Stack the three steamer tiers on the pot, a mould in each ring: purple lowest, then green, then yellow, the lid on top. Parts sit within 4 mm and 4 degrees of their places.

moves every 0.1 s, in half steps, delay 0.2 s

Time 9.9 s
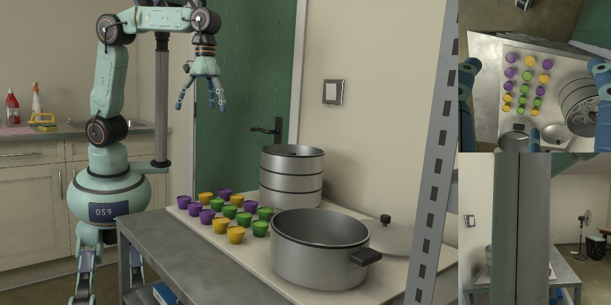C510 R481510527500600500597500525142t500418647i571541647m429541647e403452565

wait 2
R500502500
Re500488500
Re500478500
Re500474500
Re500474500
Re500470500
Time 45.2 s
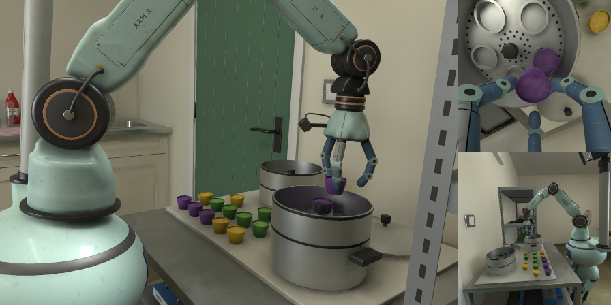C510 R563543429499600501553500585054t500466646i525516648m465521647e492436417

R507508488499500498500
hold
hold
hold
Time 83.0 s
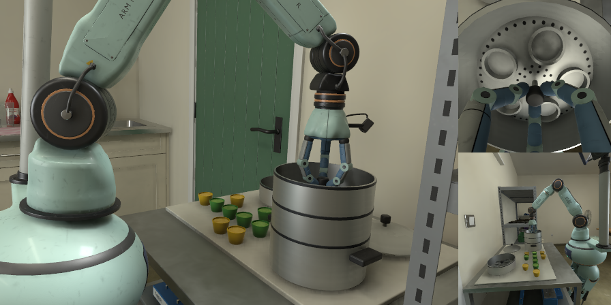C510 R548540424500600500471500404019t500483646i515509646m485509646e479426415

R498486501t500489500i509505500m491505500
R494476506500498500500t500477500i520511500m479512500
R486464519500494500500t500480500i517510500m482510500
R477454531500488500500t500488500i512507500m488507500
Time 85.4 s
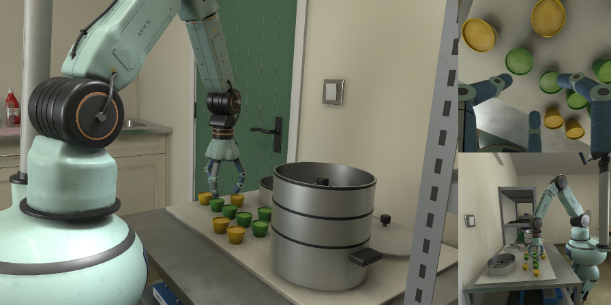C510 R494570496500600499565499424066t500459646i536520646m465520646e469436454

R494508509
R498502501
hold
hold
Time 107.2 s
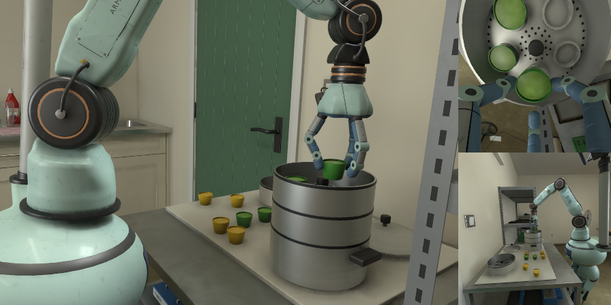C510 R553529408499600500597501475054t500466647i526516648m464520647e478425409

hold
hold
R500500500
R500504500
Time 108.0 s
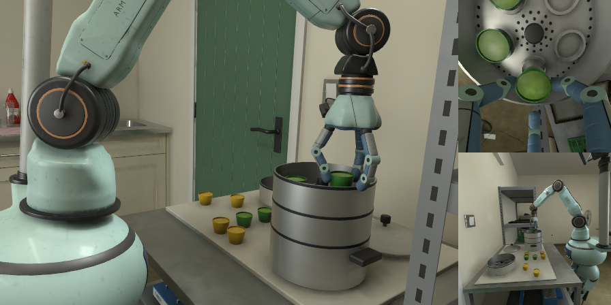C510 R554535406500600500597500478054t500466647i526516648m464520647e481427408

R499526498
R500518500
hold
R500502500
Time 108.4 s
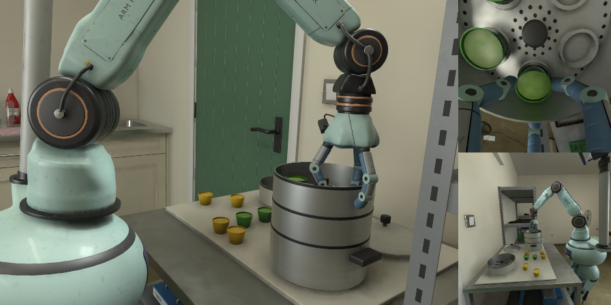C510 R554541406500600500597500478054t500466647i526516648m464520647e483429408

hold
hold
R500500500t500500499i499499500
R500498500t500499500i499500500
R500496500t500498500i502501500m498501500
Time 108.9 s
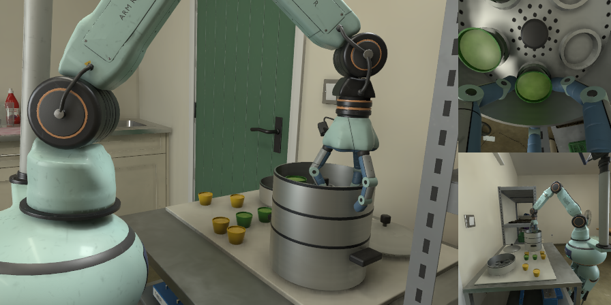C510 R554542406500600500597500478054t500466647i526516648m464520647e483429408

R500492500t500496500i504502500m496502500
R500484500t500492500i512506499m494503500
R500470500t500494500i509504499m498501500
R500450504t500497500m502499500
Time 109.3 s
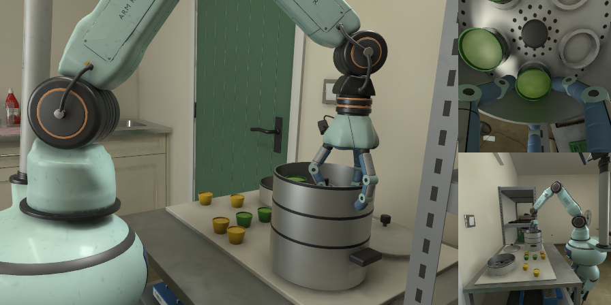C510 R554540406500600500597500478063t500462647i530519648m461522647e482428408

R498436511500496500500i502500499m504498500
R491436530500488500500
R486446552500480500500
R480468580500470500500
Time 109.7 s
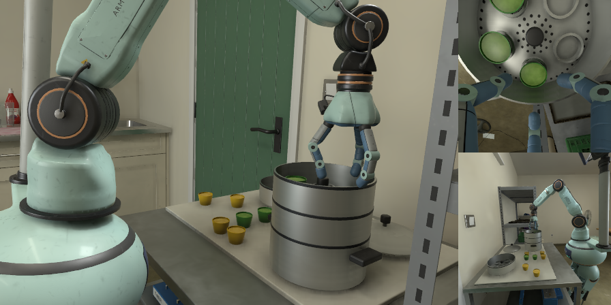C510 R553528409500600500598500481068t500458647i536521646m463521647e476424409

R473488598501462502500
R471500607501460502500m501500500
R471504609500458500500
R469508610500458500500
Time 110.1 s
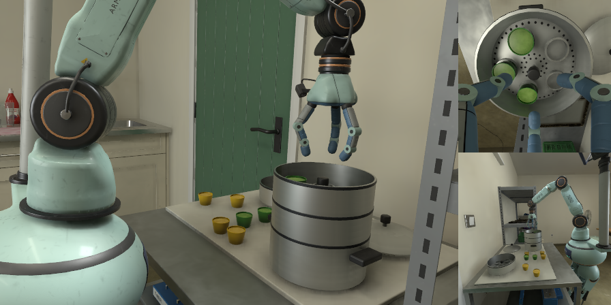C510 R547523429500600500600500508067t500458647i536521646m464521647e471422415

R471512607501460502500
R472526601501462502500
R476542592503466501500
R479564575503470501500
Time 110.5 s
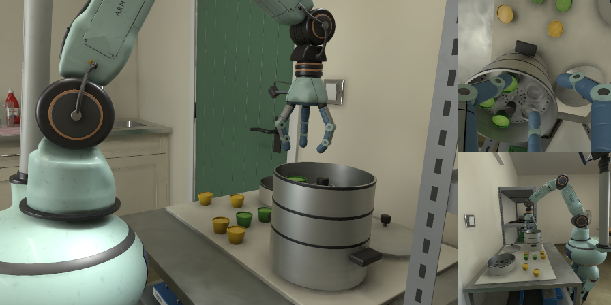C510 R541527452500600499593500538067t500458647i536521646m464521647e470423422

R482582564503474501500
R483594559502478499500
R485596557500478500500
R485596557500478500500
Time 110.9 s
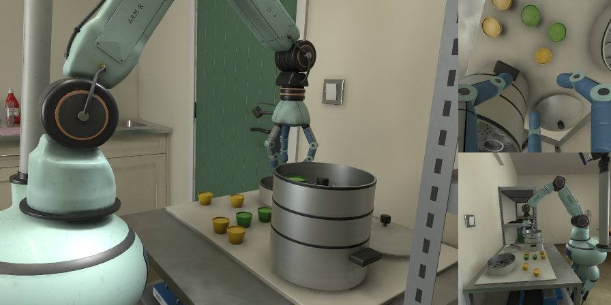C510 R536544468500600499583500556067t500458647i536521646m464521647e477429432

R484598556502478499500
R485588547503482501500
R488574541503484501500
R491554530502488499500
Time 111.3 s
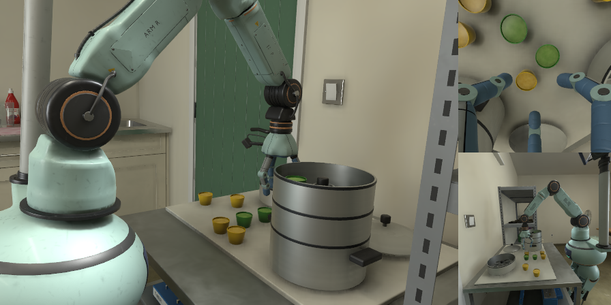C510 R533565480500600499573501568067t500458647i536521646m464521647e485440443

R496532519502492499500
R498514508
hold
hold
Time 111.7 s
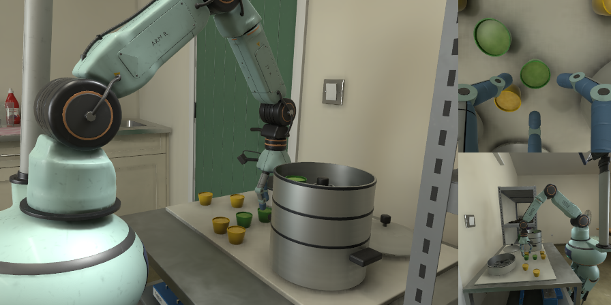C510 R532573485500600500568500573067t500458647i536521646m464521647e488445448

hold
R498514501
R498528501
R500530500
R500524500
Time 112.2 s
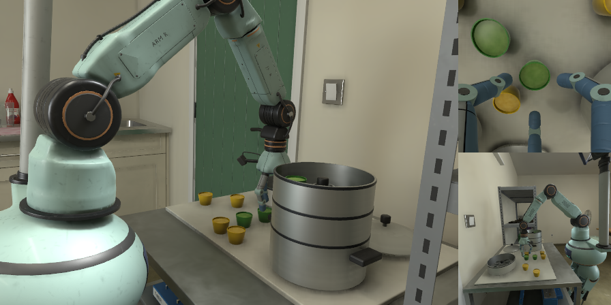C510 R531575485500600500568500573067t500458647i536521646m464521647e489447449

R499514498
hold
R500500500
hold
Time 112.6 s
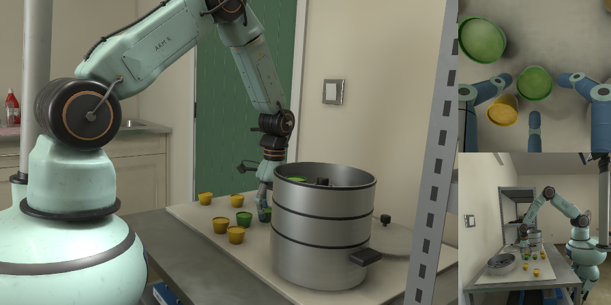C510 R531580485500600500568500573067t500458647i536521646m464521647e490449450

Rt500507500i497498501
Ri498499501
Ri498499501
Rt500503500i497498501
hold
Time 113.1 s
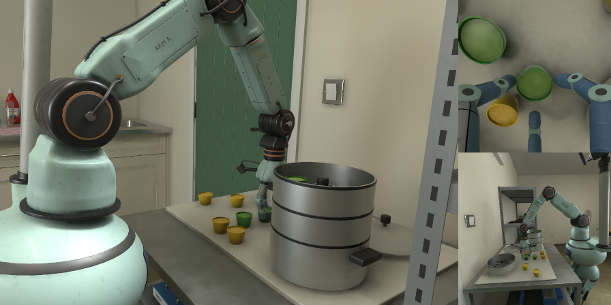C510 R531580485500600500568500573061t500465647i534520647m464521647e490449450

Ri496498500
Ri496498500
Ri496498500
Ri496498500
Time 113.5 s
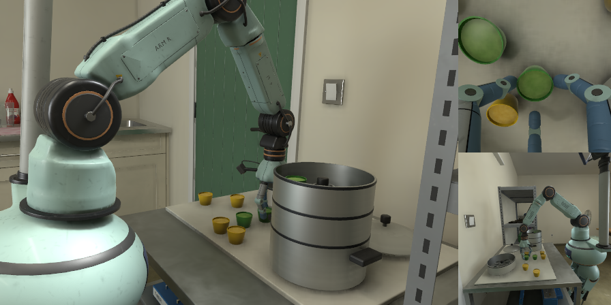C510 R531580485500600500568500573058t500466647i531518648m464521647e490449450

Ri496497500
Rt500500499i496497499
Ri495496499
Rt500501498
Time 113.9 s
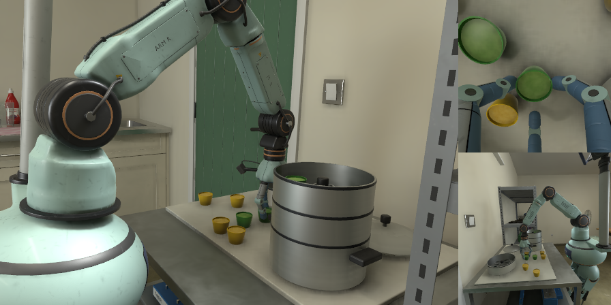C510 R531580485500600500568500573056t500465647i527516648m464521647e490449450

R500498500t500503498i497497499
R501488497t500504498
R505476492t500505499
R511456484500498500500t500504501
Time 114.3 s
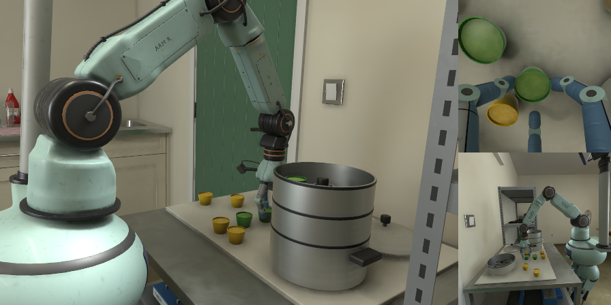C510 R532579485500600500568500573054t500465646i525515648m464521647e490448449

R516436473
R521420463500496500500
R526414455498494501500
R528410451498496501500
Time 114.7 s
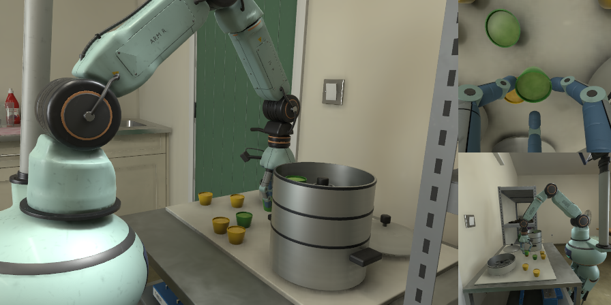C510 R535565479500600501567499574054t500466647i526516648m464521647e486440442

R530410450500496500500
R530408450500494500500
R531410452
R531410452497496499500
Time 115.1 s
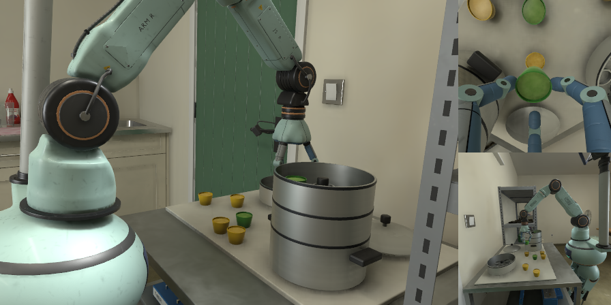C510 R541545468500600501564499577054t500466647i526516648m464521647e480432432

R531414449497494499500
R532426443498494501500
R535444437500494500500
R542472428500494500500
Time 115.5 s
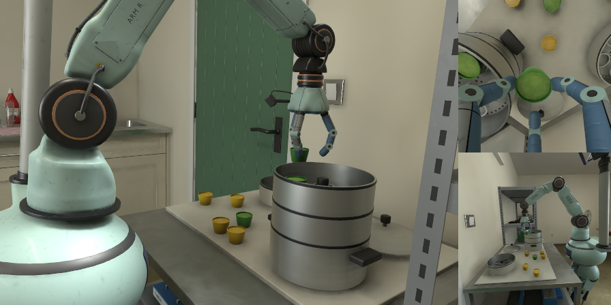C510 R548526456500600500561500579054t500466647i526516648m464521647e476427425

R546496420498492501500
R550518415498492501500
R550530415500492500500
R544534424499492498500
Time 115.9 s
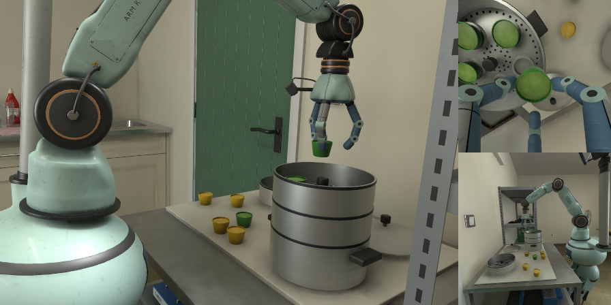C510 R558524439500600500556500583054t500466647i526516648m464521647e481428419

R535530437499494498500
R524522456499496498500
R514516474
R507508488
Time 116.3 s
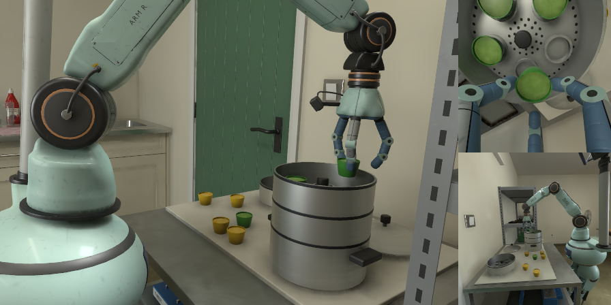C510 R566531425500600500552500585054t500466647i526516648m464521647e488432415

hold
hold
hold
R497518499
R497536499
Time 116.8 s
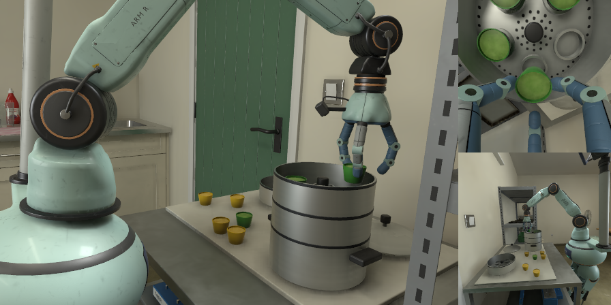C510 R567532424500600500552500585054t500466647i526516648m464521647e488433415

R497540499
R500534500
R500526500
R500518500
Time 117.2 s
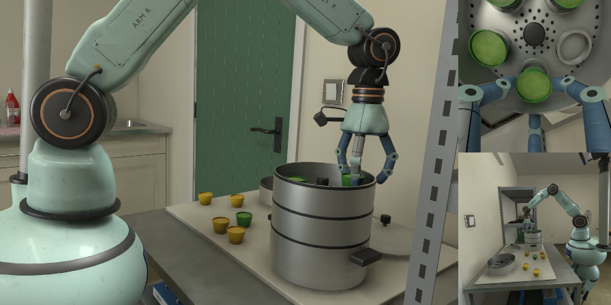C510 R566539423500600500552500585054t500466647i526516648m464521647e491435415

R498508501
hold
hold
hold
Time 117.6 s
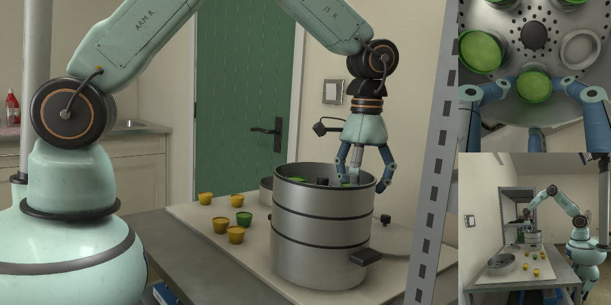C510 R566542424500600500552500585054t500466647i526516648m464521647e492435415

Rt500500499i499498500
R500498500t500501500i499500500
R500496500t500498500i502501500m498501500
R502492499t500496500i504502500m496502500
R502484499t500492500i512506499m494503500
